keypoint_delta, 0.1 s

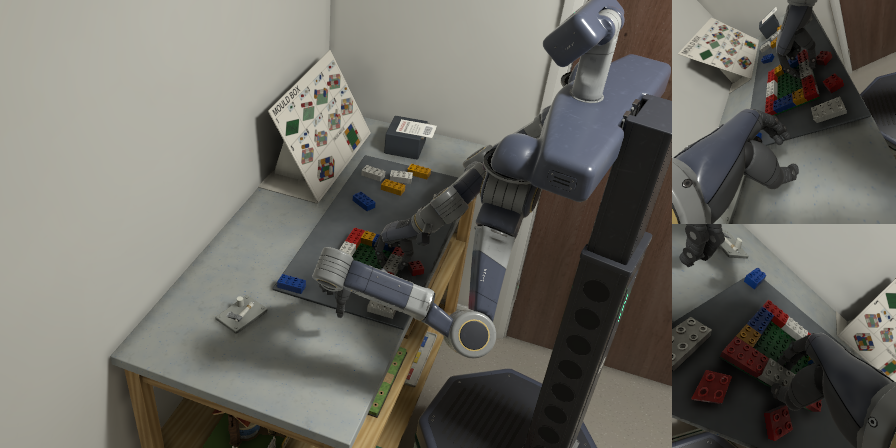R 178 1230 1416, -2 100 0, -92 -1 38, 26, tips 15 27 124, 23 68 125, 7 67 125, -10 43 56, -22 42 51. L 45 1190 1225, 0 100 0, -7 0 -100, 40, tips 15 -20 124, 24 -74 126, 6 -74 125, -10 -41 66, -21 -39 59. Base. Camera 1269, 2 62 79, 100 -3 0

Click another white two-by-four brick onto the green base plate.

R499500501488499504514500494t500508498i500497500m500496499r500500500l500500500 L500500500499500496500500505t500501501i500501500m500500500r500500499l500500500 B500500500
